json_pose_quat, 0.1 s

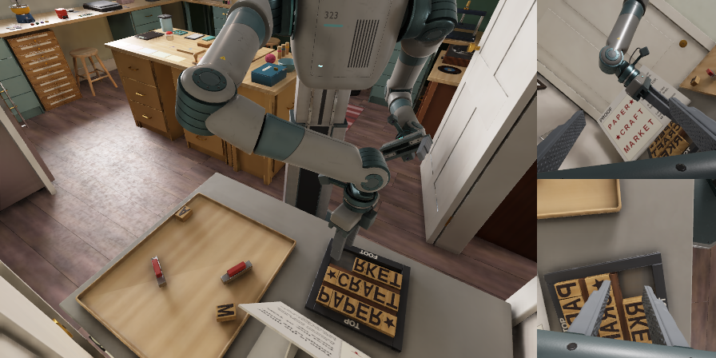R 539 -21 921, 0 0 -100, -71 70 -1, 49. L 360 130 1059, 83 -54 15, -32 -67 -67, 128. Base. Camera 968 -223 1530, -75 1 -66, 0 100 2
{"right": {"position": [0.539, -0.021, 0.921], "rotation": [0.002, -0.384, 0.923, -0.002], "gripper": 0.049}, "left": {"position": [0.360, 0.130, 1.059], "rotation": [0.060, -0.515, 0.401, -0.755], "gripper": 0.128}, "base": [0.000, 0.000, 0.000]}

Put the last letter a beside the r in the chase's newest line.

{"right": {"position": [0.510, -0.100, 0.928], "rotation": [-0.001, -0.142, 0.990, 0.000]}, "left": {"position": [0.360, 0.129, 1.059], "rotation": [0.061, -0.515, 0.402, -0.755]}}
